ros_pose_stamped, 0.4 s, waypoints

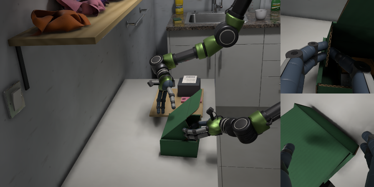R 541 -118 126, 7 56 -82, 32 -79 -52, 126, tips 0 -72 146, 12 71 147, -12 71 147. L 490 86 118, 92 -29 -26, -29 -96 4, 0, tips 0 9 144, 12 -6 146, -12 -7 146. Base. Camera 719 1266 822, -4 -91 -40, -99 8 -8
right_pose: {position: {x: 0.5412, y: -0.1185, z: 0.1255}, orientation: {x: -0.944, y: -0.143, z: -0.080, w: 0.287}}
right_gripper: {position: 0.1258}
right_thumb: {thumb_x: 0.0000, thumb_y: -0.0721, thumb_z: 0.1456}
right_index: {index_x: 0.0115, index_y: 0.0708, index_z: 0.1467}
right_middle: {middle_x: -0.0115, middle_y: 0.0709, middle_z: 0.1467}
left_pose: {position: {x: 0.4904, y: 0.0857, z: 0.1177}, orientation: {x: 0.788, y: -0.105, z: 0.598, w: 0.104}}
left_gripper: {position: 0.0000}
left_thumb: {thumb_x: 0.0000, thumb_y: 0.0086, thumb_z: 0.1443}
left_index: {index_x: 0.0115, index_y: -0.0063, index_z: 0.1455}
left_middle: {middle_x: -0.0115, middle_y: -0.0069, middle_z: 0.1461}
base: {forward: 0.0000, left: 0.0000, turn_left: 0.000}

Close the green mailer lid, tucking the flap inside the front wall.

right_pose: {position: {x: 0.5471, y: -0.0939, z: 0.1153}, orientation: {x: -0.946, y: -0.168, z: -0.024, w: 0.277}}
right_gripper: {position: 0.1255}
right_thumb: {thumb_x: 0.0000, thumb_y: -0.0720, thumb_z: 0.1456}
right_index: {index_x: 0.0115, index_y: 0.0707, index_z: 0.1467}
right_middle: {middle_x: -0.0115, middle_y: 0.0708, middle_z: 0.1468}
left_pose: {position: {x: 0.4902, y: 0.0852, z: 0.1168}, orientation: {x: 0.788, y: -0.107, z: 0.597, w: 0.105}}
left_thumb: {thumb_x: 0.0000, thumb_y: -0.0004, thumb_z: 0.1403}
left_index: {index_x: 0.0115, index_y: 0.0005, index_z: 0.1431}
left_middle: {middle_x: -0.0115, middle_y: 0.0020, middle_z: 0.1426}
base: {forward: 0.0000, left: -0.0001, turn_left: 0.000}
